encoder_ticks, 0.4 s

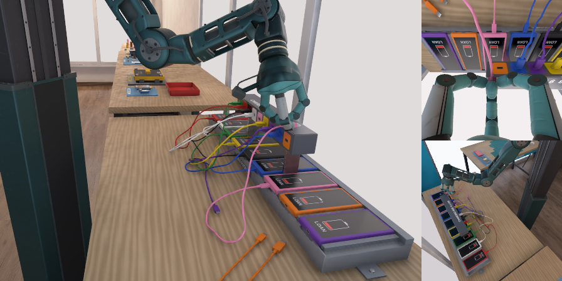R joints -1 28 88 -29 -97 -92, 604 -12 193, 33 20 -92, -6 98 19, 12, tips 0 -16 136, 16 9 137, 7 -4 125. Torso joints 805. Base. Camera 631 -717 412, -27 89 -36, 95 30 4
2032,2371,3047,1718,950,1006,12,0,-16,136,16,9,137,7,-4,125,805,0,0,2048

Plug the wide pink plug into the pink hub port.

2022,2391,2995,1703,956,1020,0,0,-9,132,5,4,130,1,-1,131,805,0,0,2048
